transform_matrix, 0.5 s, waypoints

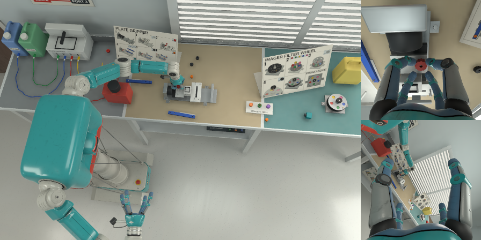R 420 -233 531, -10 99 -7, 92 12 36, 126, tips 0 -73 123, 72 0 123, 0 72 123, -72 0 123. L 496 513 77, 8 0 -100, -68 73 -6, 30, tips 0 22 123, 22 0 123, 0 -22 123, -22 0 123. Base. Camera 694 -318 1814, -9 32 -94, 99 10 -6
right matrix: -0.370 0.923 -0.101 0.420 0.032 0.121 0.992 -0.233 0.928 0.364 -0.074 0.531; gripper: 0.126; thumb: 0.000 -0.073 0.123; index: 0.072 0.000 0.123; middle: 0.000 0.072 0.123; ring: -0.072 0.000 0.123
left matrix: -0.726 -0.683 0.081 0.496 -0.685 0.728 0.001 0.513 -0.059 -0.055 -0.997 0.077; gripper: 0.030; thumb: 0.000 0.022 0.123; index: 0.022 0.000 0.123; middle: 0.000 -0.022 0.123; ring: -0.022 0.000 0.123
base: 0.000 0.000 0.000

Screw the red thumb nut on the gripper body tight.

right matrix: -0.371 0.923 -0.100 0.420 0.032 0.121 0.992 -0.233 0.928 0.365 -0.075 0.531
left matrix: -0.308 -0.948 0.076 0.495 -0.951 0.309 0.001 0.513 -0.025 -0.072 -0.997 0.068; middle: 0.000 -0.021 0.123
